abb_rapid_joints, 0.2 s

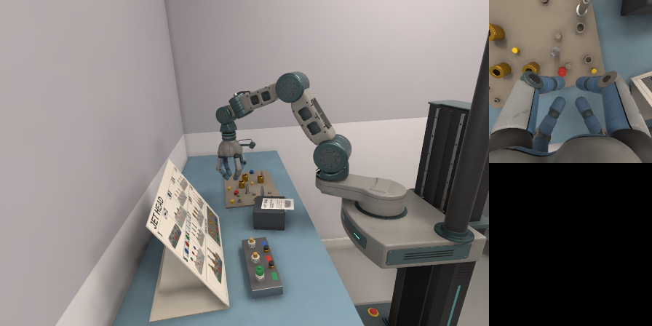R joints 37 -7 25 93 -1 62 -59, 548 -308 113, 0 1 -100, 87 49 0, 32, tips 0 -25 158, 25 0 157, 0 25 157, -25 0 157. Torso joints 593. Base. Camera 521 764 568, -2 -94 -35, -100 5 -6
MoveAbsJ [37.3,-6.9,25.0,92.9,-0.7,62.5,-59.1], vmax, fine, tool0;
g_MoveTo 31.8;
Set_thumb [0.0,-25.3,157.7];
Set_index [25.4,0.0,157.4];
Set_middle [0.0,25.4,157.2];
Set_ring [-25.3,0.0,157.0];
Set_torso [592.8];
Set_base [0.0,0.0,0.0];

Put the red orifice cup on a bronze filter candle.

MoveAbsJ [37.9,-6.5,26.5,91.9,-0.4,61.6,-59.9], vmax, fine, tool0;
g_MoveTo 31.6;
Set_index [25.8,0.0,157.3];
Set_middle [0.0,25.9,157.2];
Set_ring [-25.3,0.0,157.1];
